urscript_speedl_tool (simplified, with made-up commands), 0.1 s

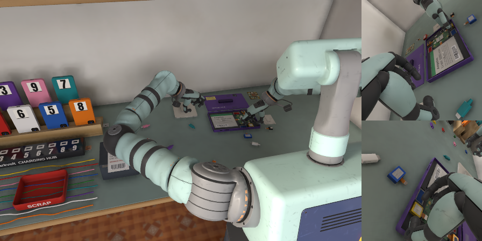R 305 670 796, 2 100 -2, -100 2 -7, 20, tips 14 17 91, 15 61 92, 5 38 57. L 65 612 818, 16 98 8, -87 18 -46, 19, tips 14 -17 90, 14 -62 91, 6 -37 62. Base. Camera 683, 1 63 77, 100 -1 0

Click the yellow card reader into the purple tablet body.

right: speedl(in_tool([-0.007, -0.060, -0.002, 0.29, -0.06, -0.15]), a=5)
right: rq_move(179)
right: set_thumb([0.000, 0.000, 0.000])
right: set_index([0.000, 0.000, 0.000])
right: set_middle([0.000, -0.005, 0.014])
left: speedl(in_tool([0.000, 0.000, 0.000, 0.00, 0.00, 0.00]), a=5)
left: rq_move(195)
left: set_thumb([0.000, 0.000, 0.000])
left: set_index([0.000, 0.000, 0.000])
left: set_middle([0.000, 0.000, 0.000])
set_base([0.000, 0.000, 0.00])
